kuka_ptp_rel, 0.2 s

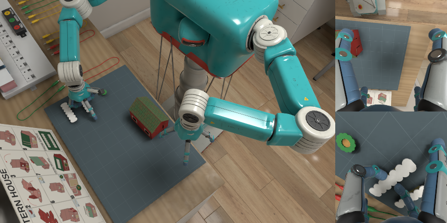R joints 69 33 -68 75 76 -85 62, 524 -152 25, 0 0 -100, 99 -14 0, 22, tips 0 -18 111, 86 0 117, 0 17 111, -83 0 118. L joints 78 73 -65 118 98 -90 14, 403 276 191, 0 0 -100, -67 74 0, 126, tips 0 83 117, 82 0 117, 0 -83 117, -82 0 117. Torso joints 466. Base. Camera 707 453 1017, -35 -31 -88, -71 70 4

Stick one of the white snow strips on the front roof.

R: PTP_REL {A1 0.69, A2 0.43, A3 0.51, A4 0.62, A5 0.55, A6 -0.97, A7 0.25}
R: GRIP(7.4)
